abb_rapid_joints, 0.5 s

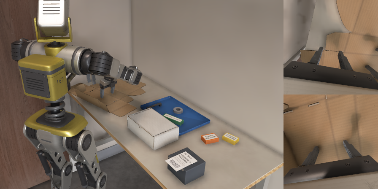R joints 58 11 -78 69 63 -72 -16, 488 8 16, 7 20 -98, 95 -32 0, 80. L joints 79 16 -110 42 106 -67 0, 575 177 36, -4 -7 -100, -40 -91 8, 50. Torso joints 461. Base. Camera -962 -825 865, 82 33 -46, 38 -93 1
T_ROB_R: MoveAbsJ [58.3,11.3,-78.2,69.2,62.6,-71.6,-15.6], vmax, fine, tool0;
T_ROB_R: g_MoveTo 80.1;
T_ROB_L: MoveAbsJ [79.1,16.3,-110.0,41.7,105.6,-67.1,-0.4], vmax, fine, tool0;
T_ROB_L: g_MoveTo 50.0;
Set_torso [461.0];
Set_base [0.0,0.0,0.0];

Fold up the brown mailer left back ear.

T_ROB_R: MoveAbsJ [57.5,10.8,-78.7,67.6,62.4,-70.5,-16.8], vmax, fine, tool0;
T_ROB_R: g_MoveTo 80.0;
T_ROB_L: MoveAbsJ [74.8,8.2,-107.9,25.1,107.0,-68.5,-7.7], vmax, fine, tool0;
